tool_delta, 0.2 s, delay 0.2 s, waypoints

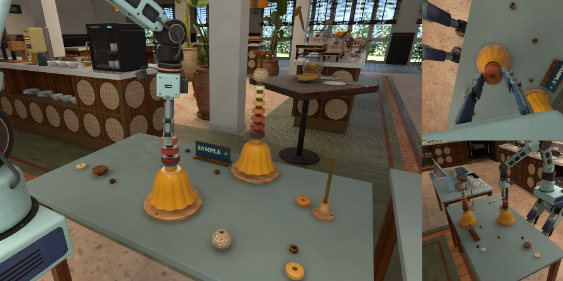R -126 280 738, -8 100 -1, -8 0 100, 49. Base. Camera 524, 0 38 93, 100 0 0

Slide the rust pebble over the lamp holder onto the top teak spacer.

R502500502500500501510 B500500501
